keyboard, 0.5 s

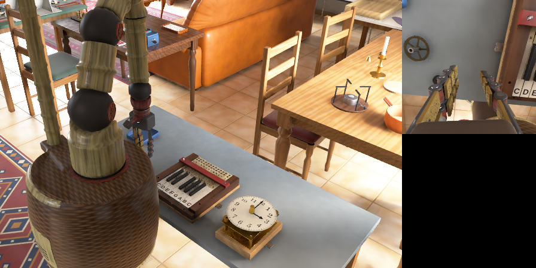R -210 982 1381, 1 100 0, 84 -1 -55, 42. Base. Camera 1095, 1 54 84, 100 -2 0

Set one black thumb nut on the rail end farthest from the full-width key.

> a85 f23 w12 q29 j1
